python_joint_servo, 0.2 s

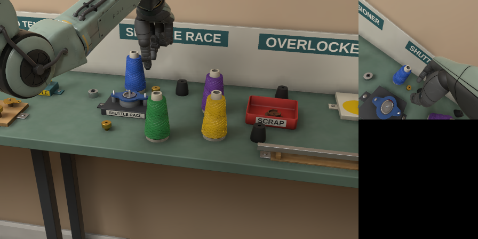R joints 1 20 88 14 -75 -22, 699 54 118, 0 0 -100, 93 36 0, 22, tips 19 27 149, 20 84 150, 8 52 89, -13 49 79. Torso joints 687. Camera -157 -558 546, 74 45 -50, 53 -85 1
arm.servo_j([0.018, 0.355, 1.544, 0.240, -1.301, -0.376])
arm.gripper.move(0.022)
arm.move_thumb(0.019, 0.027, 0.149)
arm.move_index(0.020, 0.084, 0.150)
arm.move_middle(0.008, 0.052, 0.089)
arm.move_ring(-0.013, 0.049, 0.079)
torso.move(0.687)

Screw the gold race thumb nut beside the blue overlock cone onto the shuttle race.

arm.servo_j([0.020, 0.389, 1.471, 0.243, -1.260, -0.388])
arm.gripper.move(0.019)
arm.move_thumb(0.019, 0.026, 0.149)
arm.move_index(0.020, 0.083, 0.150)
arm.move_middle(0.007, 0.052, 0.089)
arm.move_ring(-0.013, 0.049, 0.080)
